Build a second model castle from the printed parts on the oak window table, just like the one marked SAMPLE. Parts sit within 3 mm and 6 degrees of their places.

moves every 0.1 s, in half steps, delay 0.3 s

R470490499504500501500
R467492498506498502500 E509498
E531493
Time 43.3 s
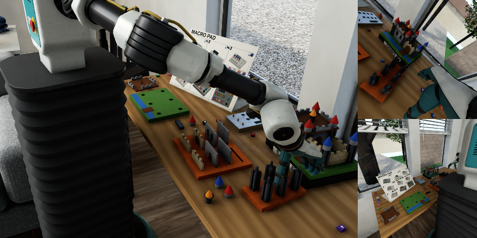C530 R574639427501600498585500552096t515488623i521606624m504606625r487607622l472604602e480549415

E564486
R469488501 E597478
E624472
E640469
E643468
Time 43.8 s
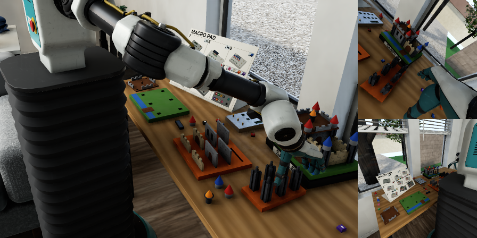C530 R574640427500600499584501554096t515488623i521606624m504606625r487607622l472604602e479552414

E633470
E609476
E577483
hold
hold
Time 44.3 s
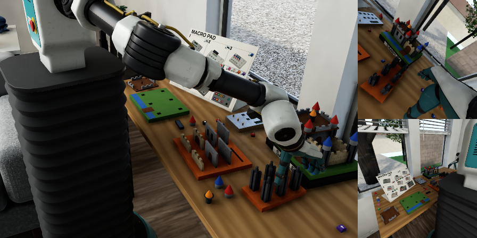C530 R574640427500600499585501553096t515488623i521606624m504606625r487607622l472604602e479552414

hold
hold
hold
hold
hold
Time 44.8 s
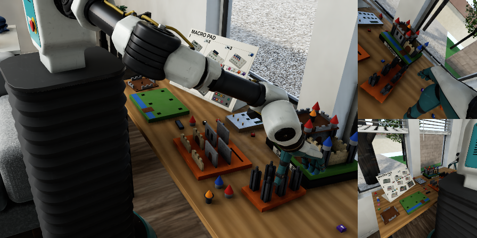C530 R574640427500600499585501553096t515488623i521606624m504606625r487607622l472604602e479552414

Rm500499500
Ri498500500m500488501r500494501l500499500
Ri496500500m500457488r500467498l502482507
Ri495500500m502442464r502439474l505451500
Rm502457455r502446453l507438474
Ri498500500m502481466r504471452l505457454
Rr502495473l503486462
Rm500498493r500499489l501500481
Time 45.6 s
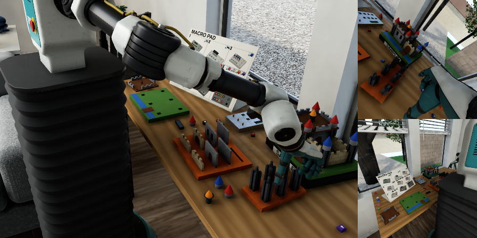C530 R574640427500600499585501553076t515488623i517605624m505553602r486555608l474567608e479552414

Rr500500495l501501493
R472488501502504500500t500510501i500490501m500500497
R478488504500514500500t500512501i500489501
R485486510500524498500t500514501i500487501
R491486513500534496500t500512500i500487500
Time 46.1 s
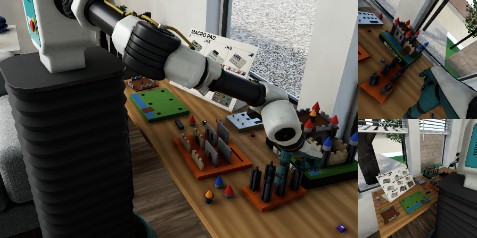C530 R574640427500600499585501553071t515488623i515605624m506543575r490540567l479539561e479552414

R495486513498540496500t500513500i500487500
R498486514498544496500t500513500i500488500
R500488514497544494500t500512500i500488500
R502490514497544492500t500510500i500495500
R502490516497544494500t500503500i500495500
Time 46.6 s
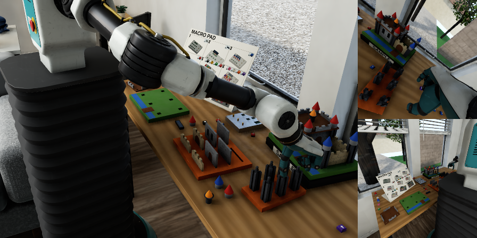C530 R578640432499600499595501530038t515510624i515583625m506543574r490540566l479539560e477556414

R502492518500542496500t500502500
R500494518500542496500
R498496518500542496500t501512498i501488498m500500498r500500498l500500498
R498496520500542496500t500504499i500496499m500501500r500500499l500500499
R498498522498540498500t501513497i501488497m500500498r500500498l500500498
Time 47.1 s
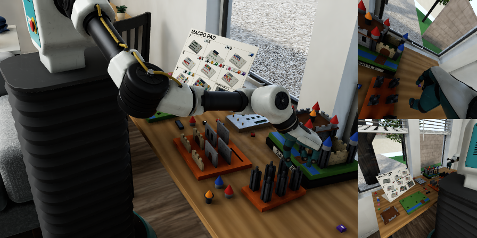C530 R582640439501600498600499494023t515520624i516573625m506543574r490540566l479539560e473576419

R496498523498540498500t499495501i499506501m500500501r500500501l500500501
R495500525500542498500
R494500523500542498500
R493500525500542500500
R491500527500542500500
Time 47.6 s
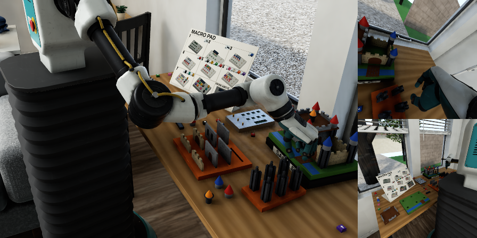C530 R583640447501600498592498460013t515527623i516567624m506543573r490540565l479539559e476593433

R489500527500540498500
R487500528498540498500
R487500528498540498500
R485500528500540500500
R485502526500542500500
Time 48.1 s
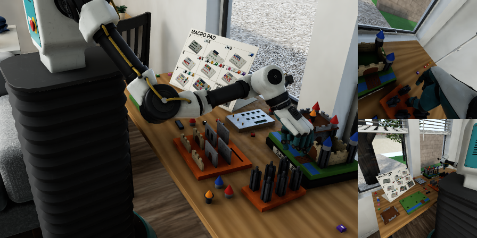C530 R583640456501600498572498430021t515522624i515572625m506543574r490540566l479539560e481602452

R486510522500534500500
R487526513500520500500
R488532503
R492518497500504498500
R493504495
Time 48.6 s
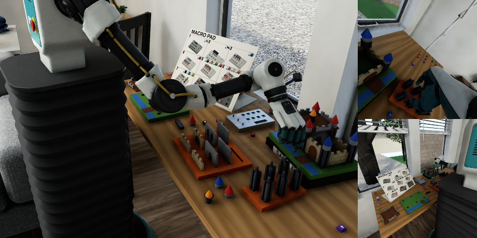C530 R581642464500600498546498411021t515522624i515572625m506543574r490540566l479539560e485604468

hold
hold
R495516494502500500500
R497532492504500500500
R497542494504500498500
R498540496
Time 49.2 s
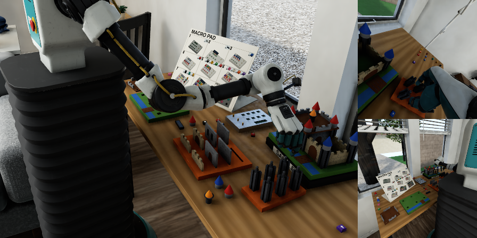C530 R581645464500600498544498410021t515522624i515572625m506543574r490540566l479539560e485604471

R494534499
R494526499500500498500
R494518499
R496512500502500496500
hold
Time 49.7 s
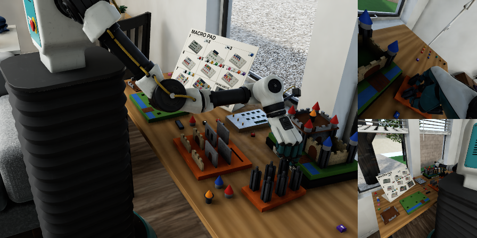C530 R582655464500600500545500411021t515522624i515572625m506543574r490540566l479539560e485605472

hold
hold
hold
hold
R496488500
hold
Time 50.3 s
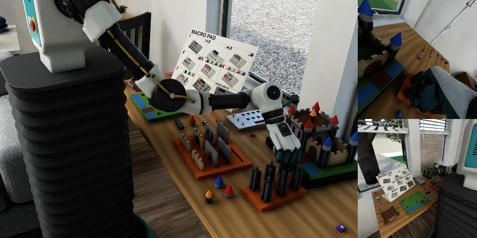C530 R581660464500600500545500411021t515522624i515572625m506543574r490540566l479539560e485605473

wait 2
Rt501506500i500496500
hold
Rt500506500i499496500
Rt500505500i500496500
Rt500504500i500495500
Rt500504500i500495500
Rt500504500i500495500
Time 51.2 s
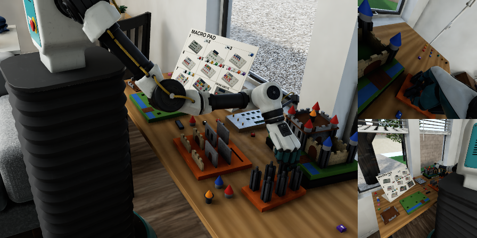C530 R581660464500600500545500411013t515528624i515568625m506543574r490540566l479539560e485605473

Rt500501500i500498500
Rt500506498i501494498m500500499r500500499l500500499
Rt501512496i502488496m500500497r500500497l500500497
Rt501516495i502485495l501500497
Rm500500497r500500497
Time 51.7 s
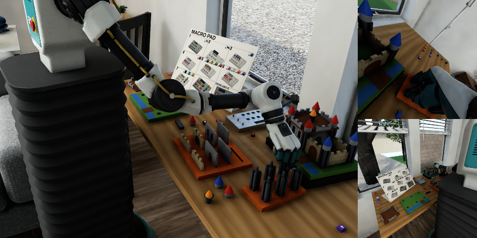C530 R581660464500600500545500411008t515531625i515564626m506543574r490540566l479539559e485605473

R494480501t501516495i502485495m500500497r500500497l501501498
R494464501m500500497l501501498
R494448497500500498500i503484495m500500497r500500497l500500498
R496440496m500500497l500500498
R496442496m500500497r500501497l500500498
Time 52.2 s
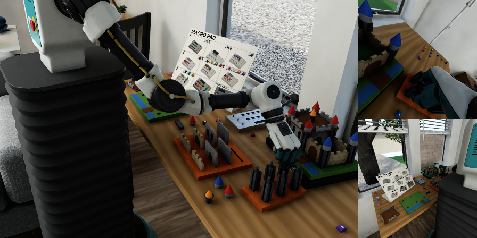C530 R581658464500600500545500411005t515533624i515563625m506544569r490540561l479540556e484605473

R494452499m500500497l500501498
R494466497
R493484495500502500500m500501498r499501498l500501498
Rt502511497i501490497m500501498
Rt501507498i500494498r500501499l500501499
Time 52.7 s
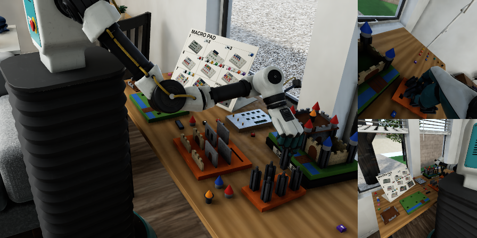C530 R581646464500600500546500411005t515532624i516562625m506544565r490541558l479541552e485604470

Rr500501500
hold
Rm500500501
R492500497
hold
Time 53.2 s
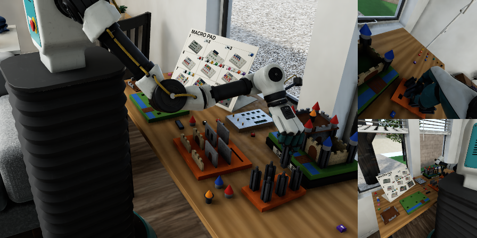C530 R581645464500600500545500411007t516532624i515563625m506545563r490542556l478542551e485604469

Ri501491498
hold
Rt500508498m500501499
Rr500501499
Rt501509497i502490497
Rt501510497 B495498506
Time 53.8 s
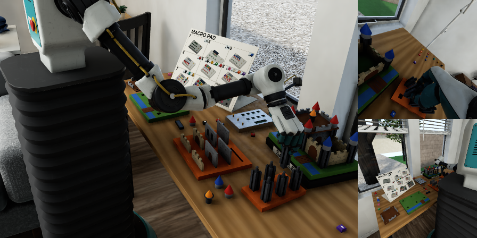C530 R581645464500600500545500411007t516532624i515563625m506545563r490542556l478542551e485604469

B486495517
Ri501490497 B477491530
B468488541
R494490494 B460485550
R496486500502500494500 B454482558
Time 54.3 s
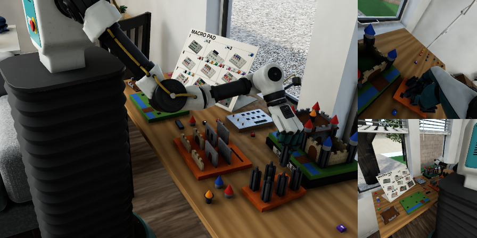C530 R581646466499600499547500412007t515532624i516563625m506545562r490543556l478542551e485604469

R498484504 B450480564
B448478568
R498496498 B447478569
R498508502t501511497i501489497 B445479571
R481498523 B448480565
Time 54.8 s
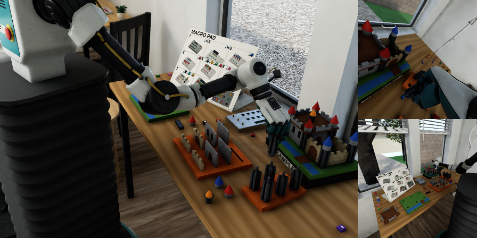C530 R574645481500600500563499423007t515532624i515563625m506545562r490543556l478542551e480604465

R479492525496500499500i502489497 B455482558
R489498513 B463485550
R502502501 B470488539
B478490528
B487494517
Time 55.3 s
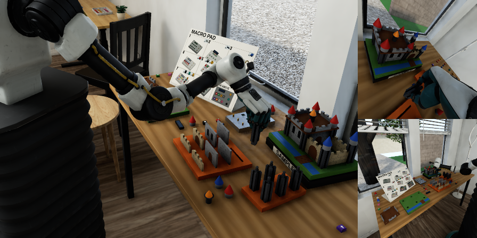C530 R563645498501600500580499440007t515532624i515563625m506545562r490543556l478542551e473605464

hold
hold
R491498505500498500500
hold
hold
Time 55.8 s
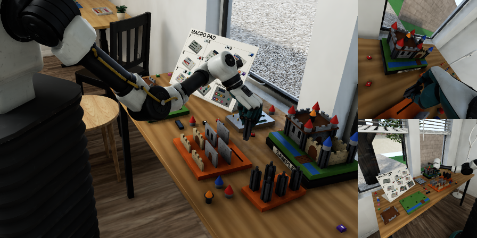C530 R559645503500600500585500448007t515532624i516563625m506545562r490543556l478542551e472604463

R495496491
hold
hold
hold
hold
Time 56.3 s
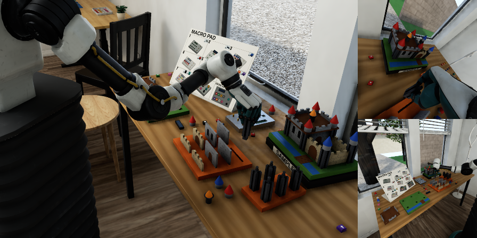C530 R558645504500600500586500448007t515532624i516563625m506545562r490543556l478542551e472605462

R490472502
R485448508500498500500
R475444524501490498500
R463462545500482500500
R446482567500474500500
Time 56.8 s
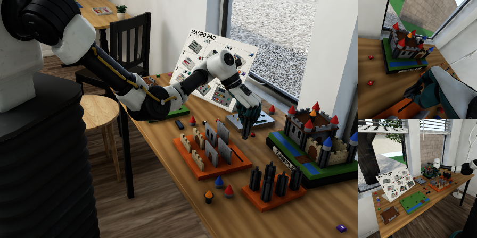C530 R558644504500600500586500448007t515532624i516563625m506545562r490543556l478542551e472605462

R434494582500470500500
R427502589499466497500
R428502590501466498500
R427504589501466498500
R429502588501466498500
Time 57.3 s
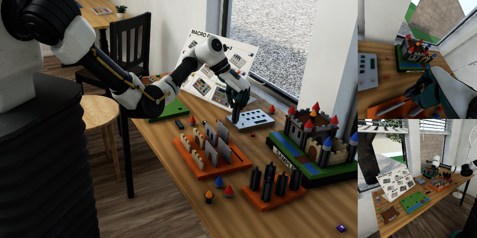C530 R548636517500600501593500463007t515532624i516563625m506545562r490543556l478542551e466606468

R427504589500466500500
R428502590500466500500
R426504591501466498500
R427502589501466498500
R427502589501466498500
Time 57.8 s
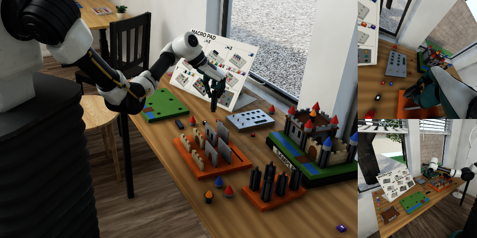C530 R531636540501600501600499492007t515532624i516563625m506545562r490543556l478542551e452608480

R427502589503466499500
R429504588503468499500t502512497i501488496
R430504586501468498500i501487496
R438508575501468498500t502513496i502486495
R447518561500470500500t502515495i503485495
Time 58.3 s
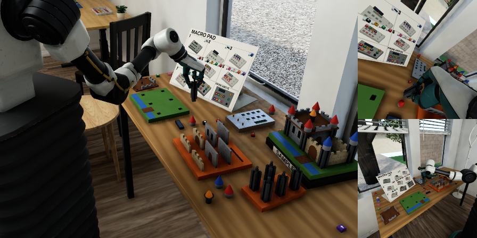C530 R513636563502600501598498521007t515532624i516563625m506545562r490543556l478542551e439605491

R459544545502480501500t502516494i503484494
R470564530
R482568514t501516495
R490554502501498498500
R495532496
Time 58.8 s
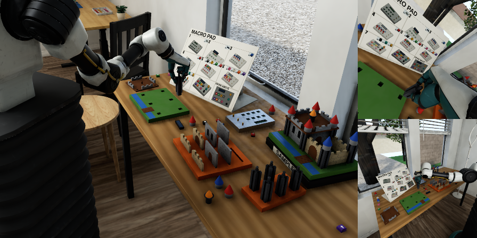C530 R499641582501600502589498545006t516533624i516562625m506545562r490543556l478542551e433600499

Rt501511497i501490497
Rt500507498i500494498
R495500497500500500500
Rm500499501
Rr500500501
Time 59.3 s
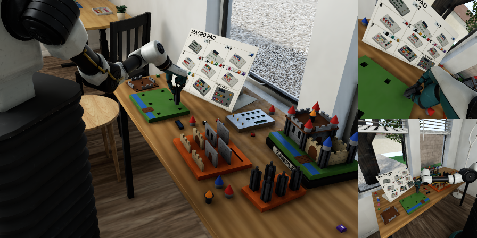C530 R497652584502600502589497546007t516532624i516562625m506545562r490543556l478542551e433600499

R498498495500500500500
R506498487500502500500
R513500482
R513500482500502500500
R509500486
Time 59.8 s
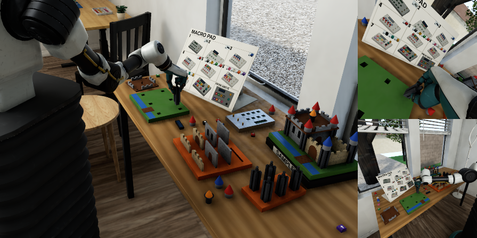C530 R498652584501600502589498546007t516532624i515563625m506544563r490543556l478542551e433600499

hold
hold
hold
R495500497
R493504497
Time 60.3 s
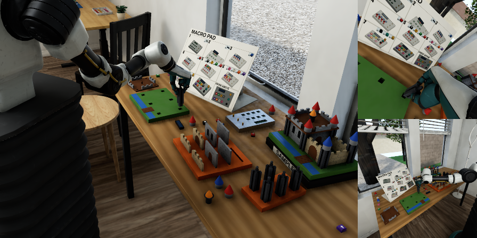C530 R501652580501600502590498544007t516532624i515563625m506544563r490543557l478542551e435601497

R493510497
R493512497
R495510497
R495510497498500499500
R495510497
R495510497
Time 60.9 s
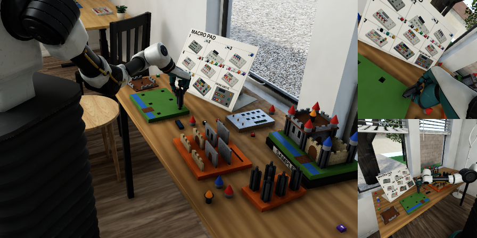C530 R501654580501600502590498544007t516532624i515563625m506544563r490543557l478542551e435602497

R495510497
R495510497
R495510497
R495510497
R495508497
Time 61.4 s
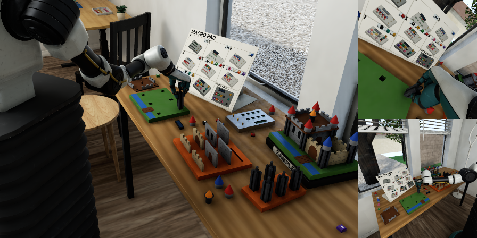C530 R501657580501600502590498544007t516532624i515563625m506544563r490543557l478542551e435601497

R495508497
R495508497
hold
Ri501491498
Rt500509497i502489497
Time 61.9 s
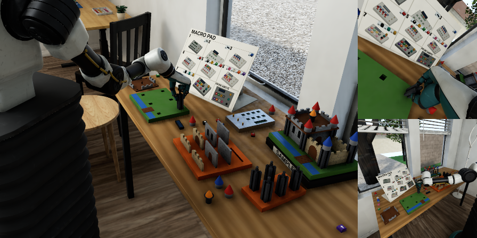C530 R501659580501600502590498544007t516532624i515563625m506544563r490543557l478542551e436601497

Rt500511497i502488497r500500499
Rt500513496i502486496m500501500 E498500
E486501
E463502
E432504
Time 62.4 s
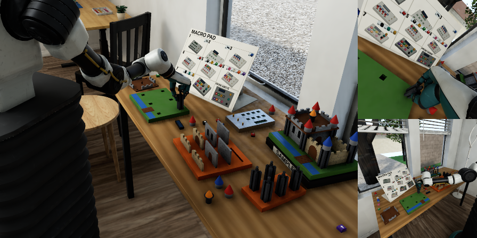C530 R501660580501600502590498544006t515533624i515563625m506544563r490543556l478542551e436601498

E401506
R493502496 E375508
E354510
E342511
E339511
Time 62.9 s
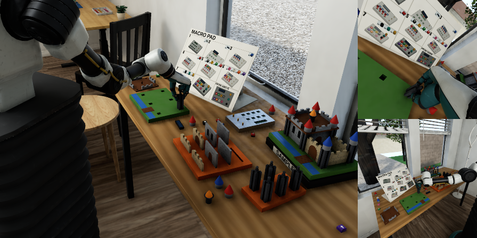C530 R501660580501600502590498544006t515533624i515563625m506545563r490543556l478542551e436601498

E344510
E358509
E380507
E409506
E443504
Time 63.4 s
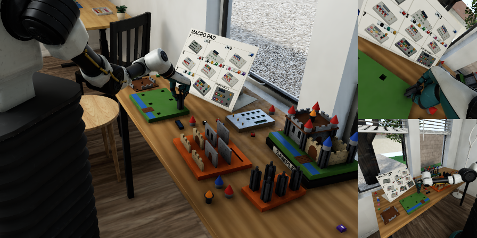C530 R501660580501600502590498544006t515533624i515563625m506545563r490543556l478542551e436601498

hold
hold
hold
hold
hold
